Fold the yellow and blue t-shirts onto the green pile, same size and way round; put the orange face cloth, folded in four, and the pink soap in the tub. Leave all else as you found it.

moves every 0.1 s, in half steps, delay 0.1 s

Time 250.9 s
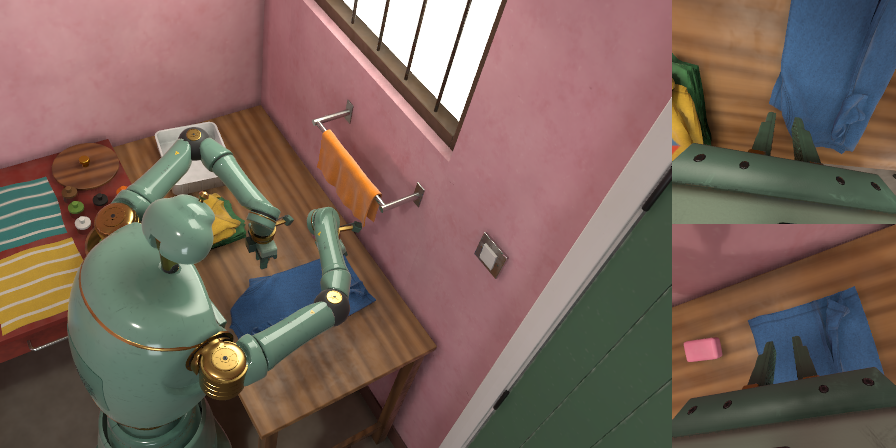C551 R547902541530594516548500412024e539845462 L490891522501600500548500412024e434825567

hold
hold
hold
hold
hold
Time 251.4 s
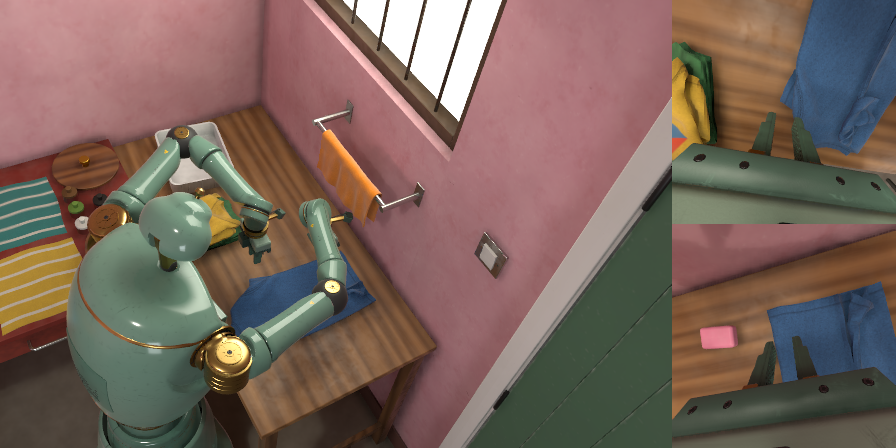C551 R544902544529594517551500414024e539845464 L488891524500600500551500414024e432825567

R500508500500500500510 L502512498500500500530
R500518502 L504526498
R498528504 L506542497
R496536504498500502500 L508552495
R496540504 L509558493
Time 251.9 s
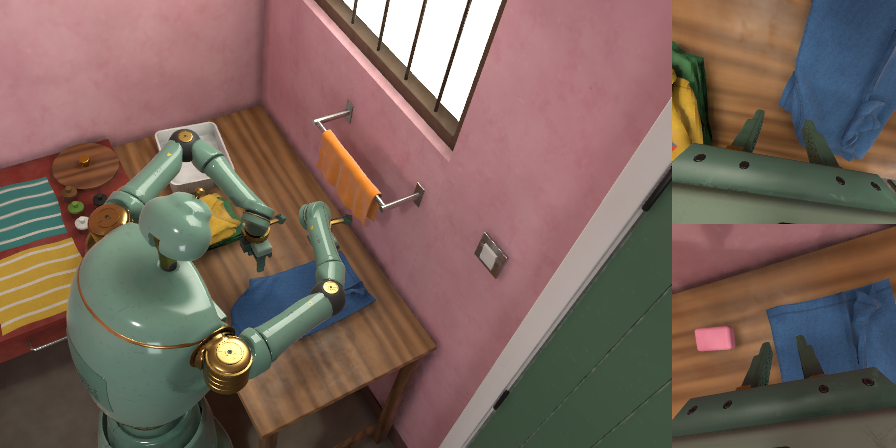C551 R544907545529594516550499414034e537848465 L489899523500600500551500414054e434830567

R499540506500498502500 L509560495
R499540506500498502500 L509560495
R498538504 L508558495500498500500
R498530504 L508546495
R498522502500500502500 L504532498
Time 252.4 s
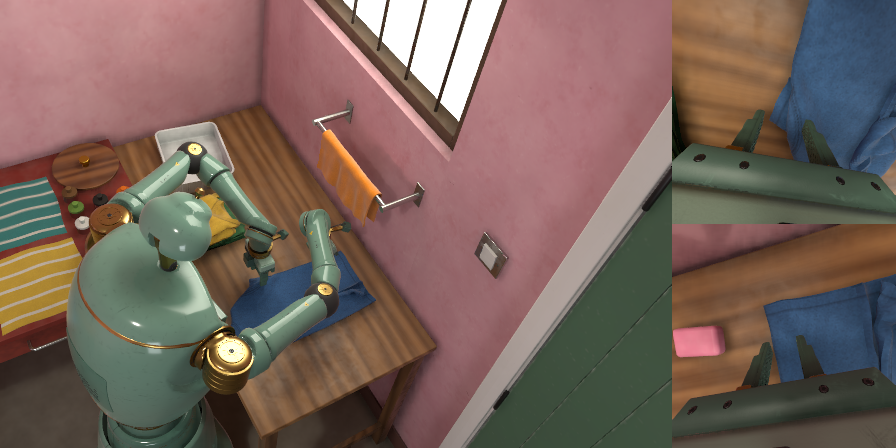C551 R544918547527595516551500414034e534854467 L491915522499600500551500414054e438839565

L502516498
R498502500
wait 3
R500498498
R500500498 L500502498
R500502500 L500508498
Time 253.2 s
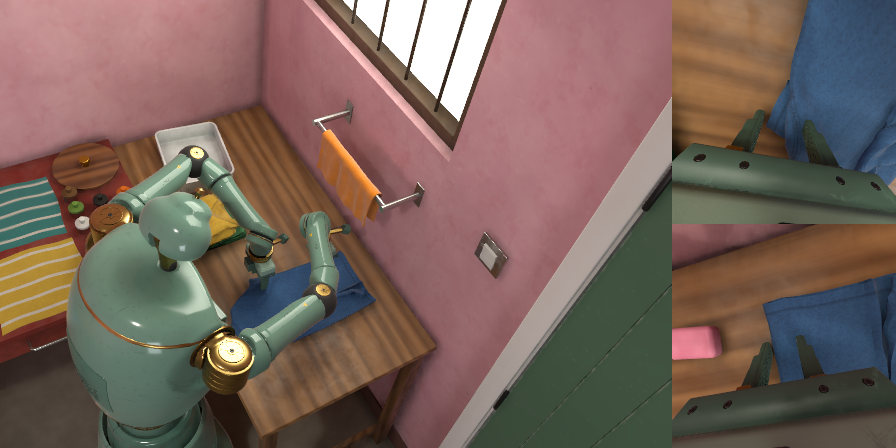C551 R544919547526595516551500414034e533855467 L492917522500600500551500414054e439841565

R500504502 L500514498
R498502502 L500514500
R498502502 L498510500
R500504502 L498506500
L498504500
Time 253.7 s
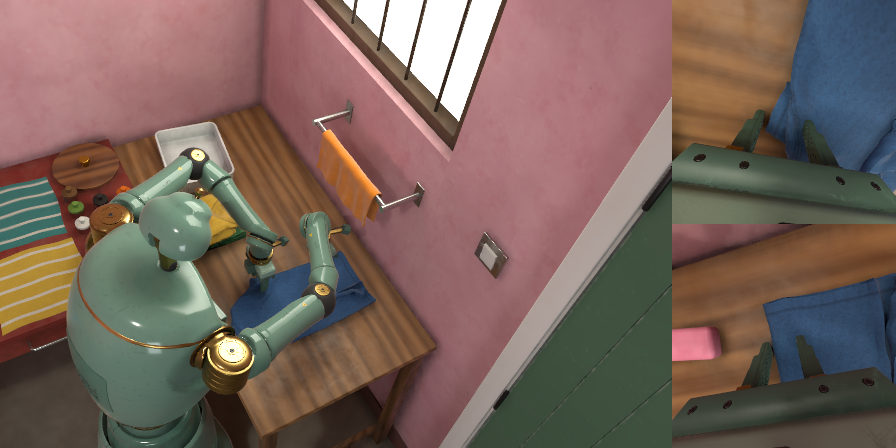C551 R544920547526595516551500414034e532856468 L492920522500600500551500414054e439843565

R500504500 L500504500
L500504498
R502504500 L500504498
R502504500
hold
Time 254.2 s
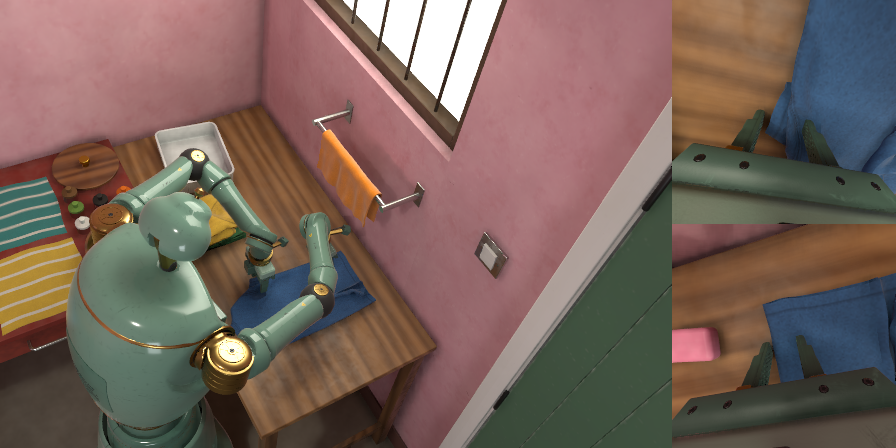C551 R544921548526595516551500414034e532856468 L492921522500600500552500414054e439843565

L500504500
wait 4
R502504498500500500490 L500504496500500500460
R504504496500500500490 L503504492500500500460
R505502491500500500490 L507502487502500500460
R507504489500500500490 L508502485502500502492
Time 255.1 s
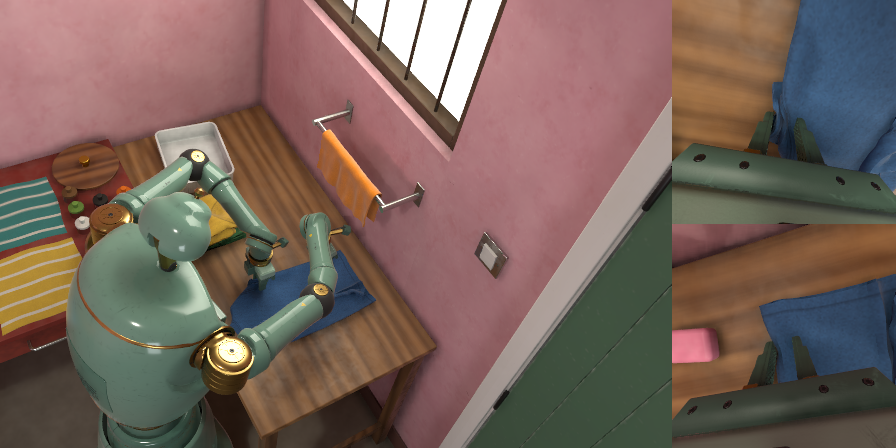C551 R545921547527595516551500414024e532856467 L492921521500600499551499414010e440844564

R507504489500500500490 L508504485500500502495
R505504491500500500493 L508504485500500500500
R505504491500500500494 L507504489
R505504493 L505504491
L503502494
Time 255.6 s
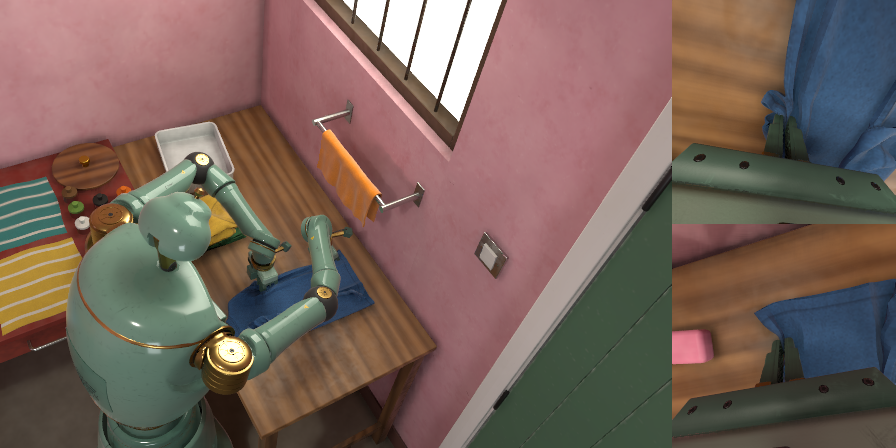C551 R546921545527595516552500414005e535856465 L494921518500600500551500414006e443844562

hold
L500504498
hold
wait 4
R503502494504500504500 L502498496502500502500
R505496491509500505500 L503492492504500504500
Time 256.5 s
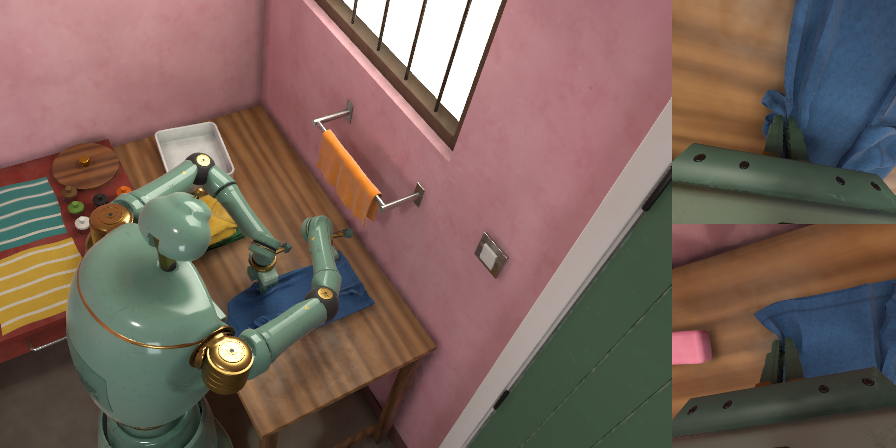C551 R546921545527595517552500414005e536856464 L494921517500600500551500414006e444844561

R507490487513502509500 L507484487509500505500
R506484485517502510500 L508478483511500505500
R506480483519500512500 L510476481513500507500
R506482483520500514500 L510476481513500507500
R508482485520500514500 L510478481511500507500
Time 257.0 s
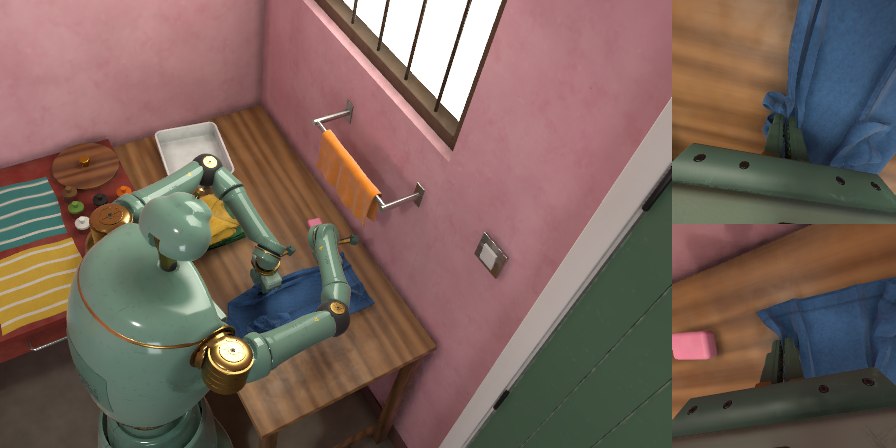C551 R548918541518594530550517415005e545859452 L497916513495599509551510415006e452839555

R508482485522500514500 L510480483511500507500
R508486483522500514500 L510482481513500507500
R510490483522500514500 L510486481513500507500
R510496483524500513500 L510492479513500509500
R510500481524500513500 L510498479515500508500
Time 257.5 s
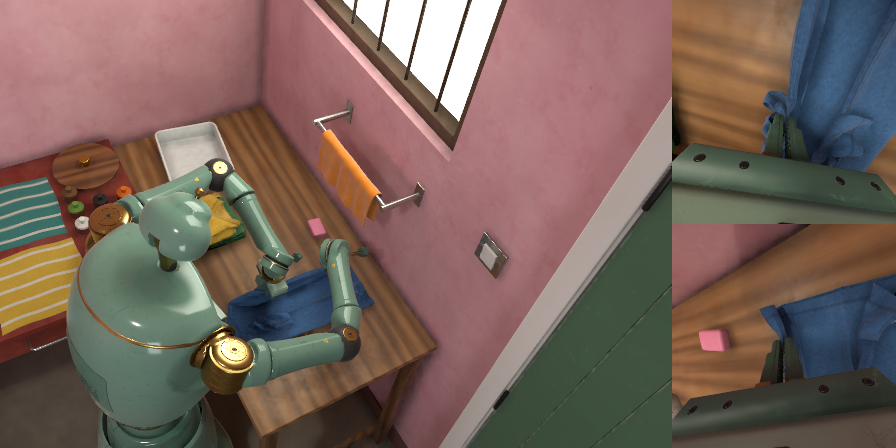C551 R550915537507588547547539421005e551864438 L500912508489598519550522416006e461834546

R512504479521500512500 L512504479515500508500
R512506479521500512500 L512508479515500506500
R512510479521500512500 L510512479511500505500
R512514479519500512500 L508514481509500505500
R510512483513500509500 L506514485506500503500
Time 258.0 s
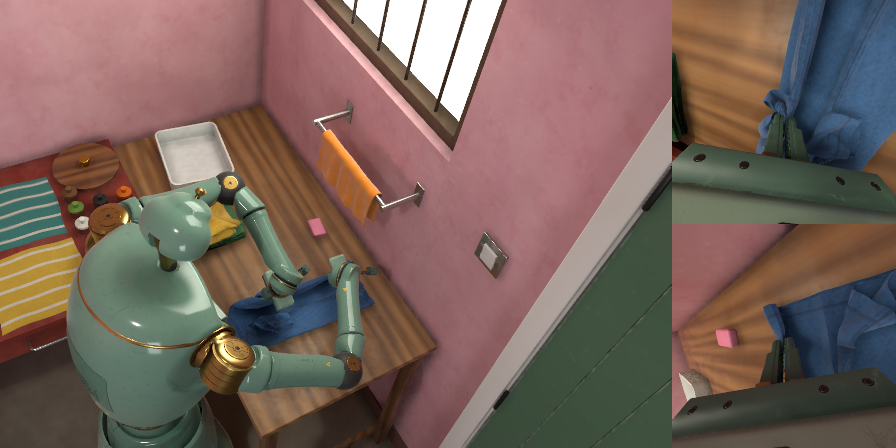C551 R553916532498577564541559430005e551872424 L503914503482594530548535420005e469835534

R507510489509500505500 L505510489
R502504496506500503500 L501506494
hold
L500500500
hold
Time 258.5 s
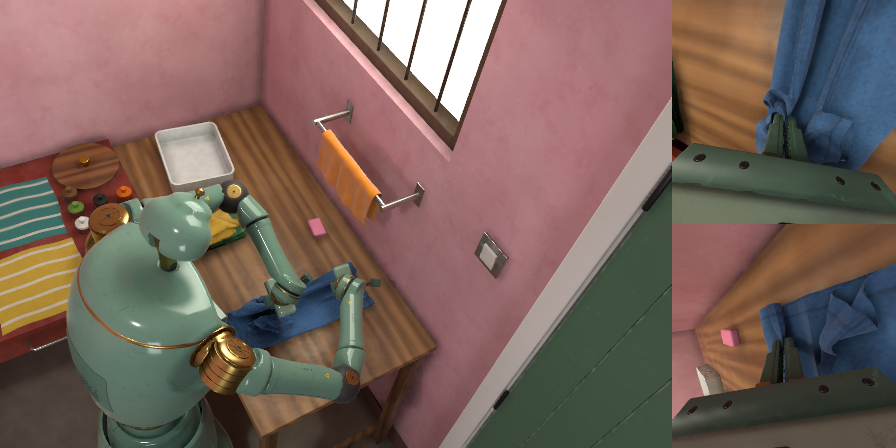C551 R555918530495573568539564434005e551874421 L504916501481593532548537420005e470836532

hold
hold
R498500500
R496500502
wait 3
R500498498500500500517 L500498498500500500519
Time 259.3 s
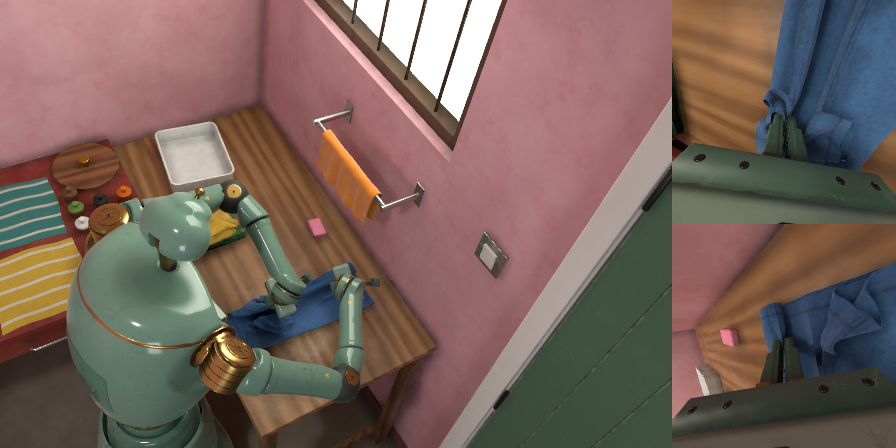C551 R554918530495573568539564434005e551875421 L504916501481593532548537420005e470836532

hold
hold
hold
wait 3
R502498496 L500496498
R505496491 L502494496
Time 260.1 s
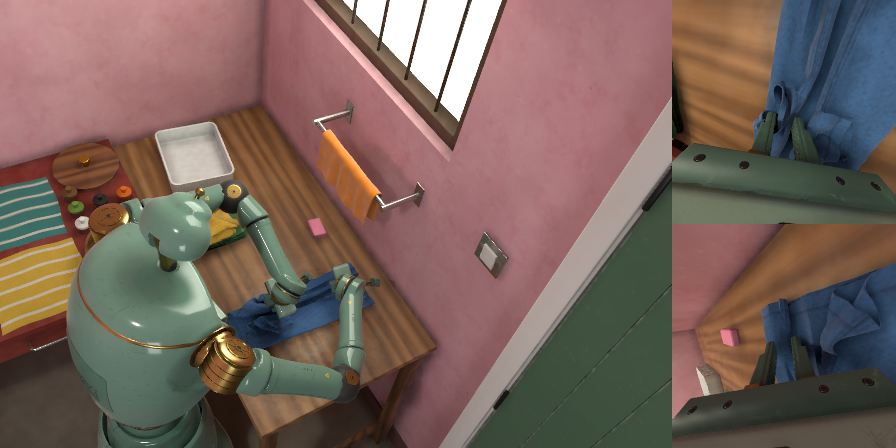C551 R554918530495573568539564434022e551874421 L504916501481593532548537420024e470836531

R507492487 L503492494
R506486485498500498500 L502486496
R504478483 L502476502498500500500
R504470481489498493500 L501466506494500497500
R504460479481498488500 L501458508487500493500
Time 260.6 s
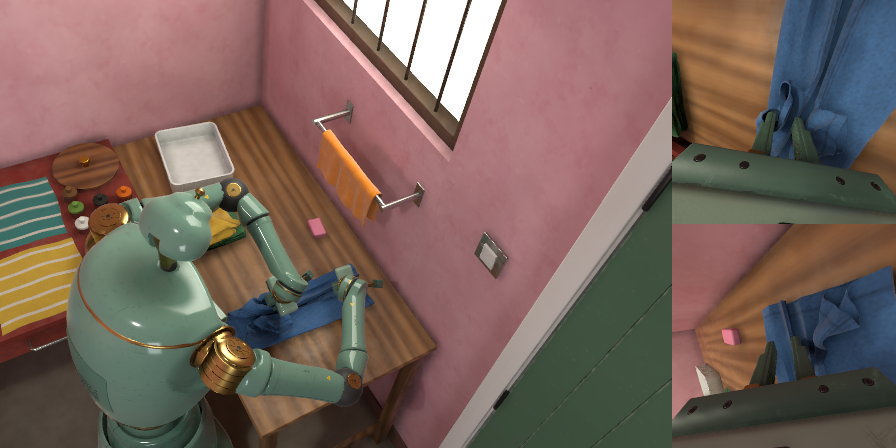C551 R556914526497575566540561432022e553871418 L505911501482594530548535420024e469833533

R502454480474500485500 L500452516483500490500
R500454480472500483500 L500452522483500490500
R496458482474494483500 L501458530485502490500
R492466485478484482500 L502466534489508489500
R487474489482476484500 L500474540491512491500
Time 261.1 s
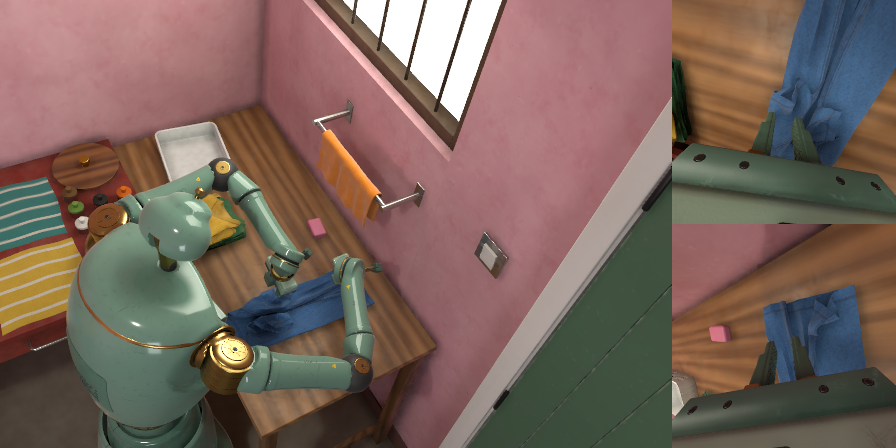C551 R556903521506587548552538424022e557858423 L505900507492598517548519415024e460827546

R485480494484474484500 L501480544493514491500
R485486496484474484500 L501486548493514491500
R485488496484476484500 L501488548493514491500
R483486496484476486500 L501486546495512491500
R483486496484474486500 L501486546495512491500
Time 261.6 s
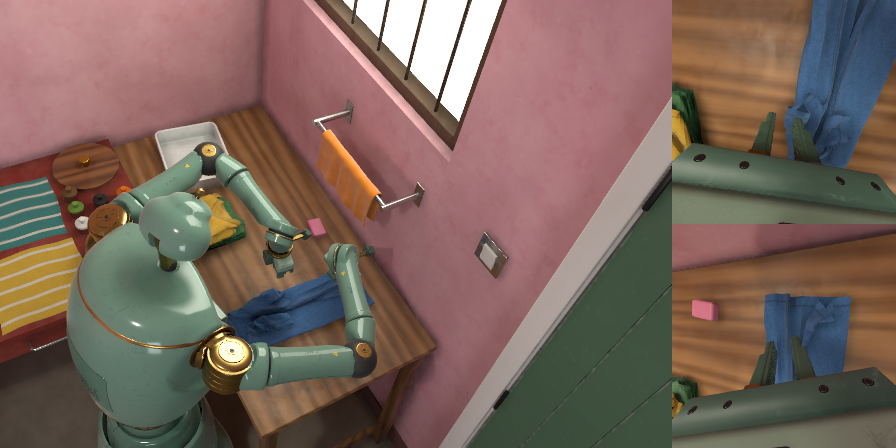C551 R552899520509592537573519434022e558850428 L506896520503599511539509408024e449825556

R485486494484474486500 L501486546493514491500
R483486496484476484500 L501488546493514489500
R484486500488474485500 L503490548495514489500
R480486502491472489500 L504492550497516488500
R478488504495470492500 L504494550497516488500
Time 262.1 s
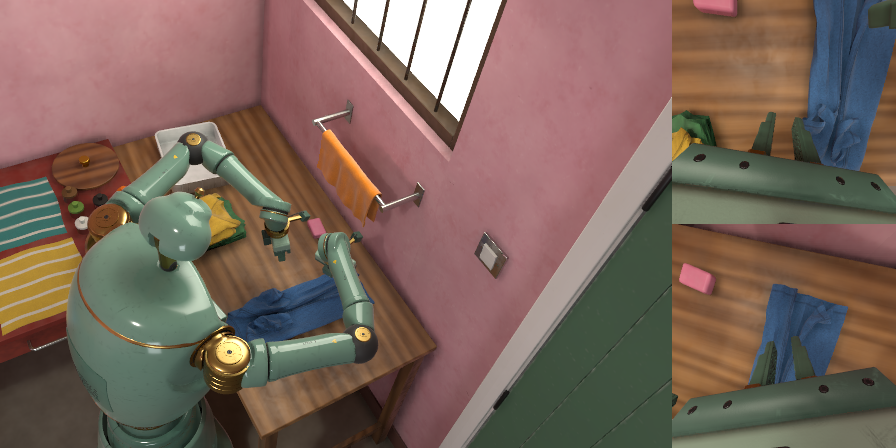C551 R548896519514595529588502453022e557843433 L506893533514599505526501404024e438826565

R475488509500470496500 L504494550499518488500
R473490513502468500500 L506496552502520486500
R472490515502468500500 L508498551502520486500
R473490513502468500500 L506500552502520486500
R471490513502466500500 L506498552500520486500
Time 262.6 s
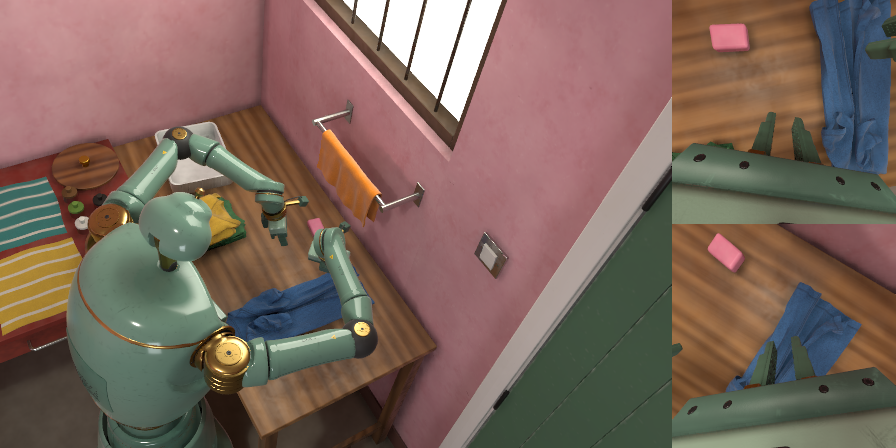C551 R541894523506594532598500480022e557842435 L508892547527596502509500400024e427829570

R475490513502470500500 L505498546501518488500
R481492510502478500500 L504498536501514490500
R489494505502486500500 L502498522501508494500
hold
hold
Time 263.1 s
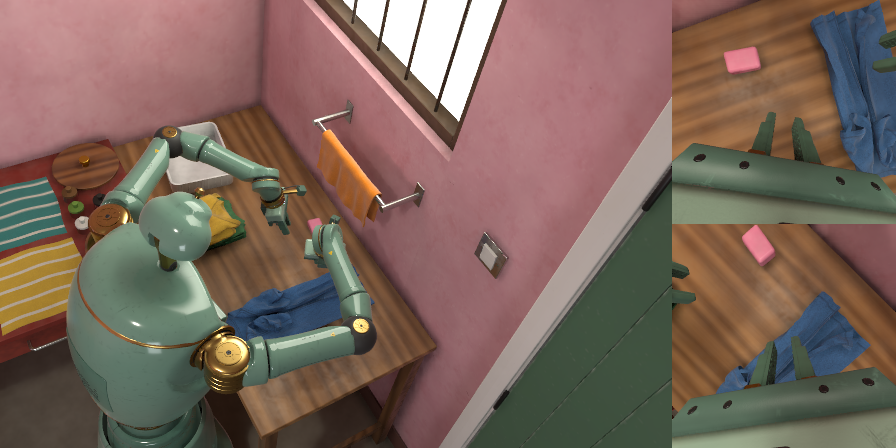C551 R537892525501594534600500498022e556841437 L509892555534594499498500400024e421831572

L498500500
hold
hold
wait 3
B500500496
B500500482
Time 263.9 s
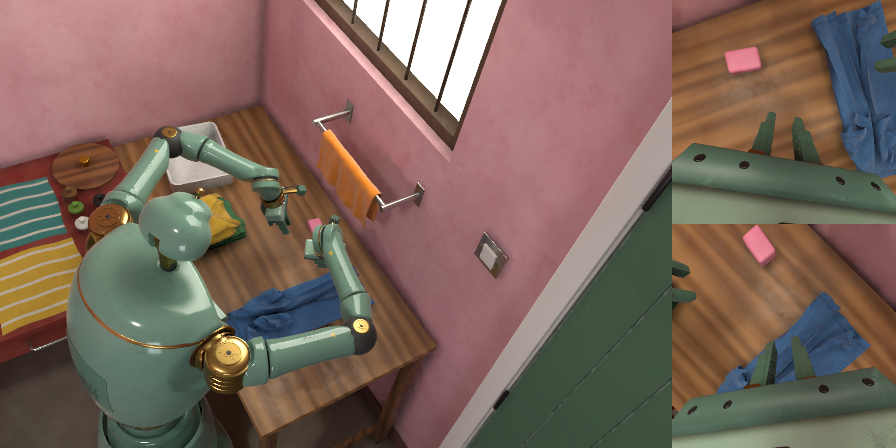C551 R537892525501594534600500498022e556841436 L509892555534594499498500400024e422831572

B500500463
B500500449
B500500443
B500500445
B500500455
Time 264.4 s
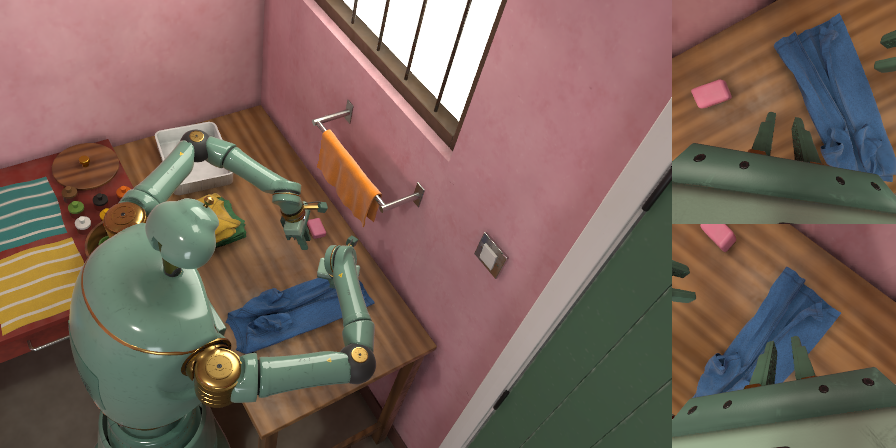C551 R551892503507594534598500480022e554841413 L528892538533594494481500402024e445831570

B500500472
hold
hold
hold
hold
